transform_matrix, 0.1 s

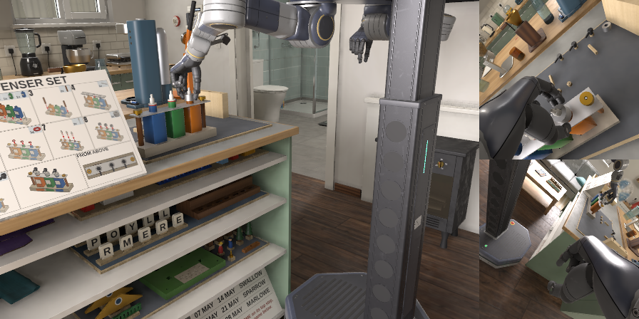R 270 -439 1094, 0 0 -100, -4 100 0, 18, tips 15 24 124, 15 70 126, 7 43 74, -10 40 66, -21 39 59. L 457 331 1037, -1 1 -100, -100 -2 1, 36, tips 15 -21 124, 23 -73 125, 6 -73 125, -10 -41 65, -22 -40 58. Base. Camera -574 1143 1247, 67 -67 -32, -71 -70 -3
right matrix: -0.999 -0.039 -0.002 0.270 -0.039 0.999 0.002 -0.439 0.002 0.002 -1.000 1.094; gripper: 0.018; thumb: 0.015 0.024 0.124; index: 0.015 0.070 0.126; middle: 0.007 0.043 0.074; ring: -0.010 0.040 0.066; little: -0.021 0.039 0.059
left matrix: 0.024 -1.000 -0.009 0.457 -1.000 -0.024 0.008 0.331 -0.008 0.009 -1.000 1.037; gripper: 0.036; thumb: 0.015 -0.021 0.124; index: 0.023 -0.073 0.125; middle: 0.006 -0.073 0.125; ring: -0.010 -0.041 0.065; little: -0.022 -0.040 0.058
base: 0.000 0.000 0.000

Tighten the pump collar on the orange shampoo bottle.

right matrix: -0.999 -0.039 -0.001 0.270 -0.039 0.999 0.002 -0.438 0.001 0.002 -1.000 1.094; index: 0.015 0.071 0.126; middle: 0.007 0.043 0.075
left matrix: 0.373 -0.928 -0.012 0.458 -0.928 -0.373 0.004 0.332 -0.008 0.010 -1.000 1.037; gripper: 0.037; thumb: 0.015 -0.022 0.124
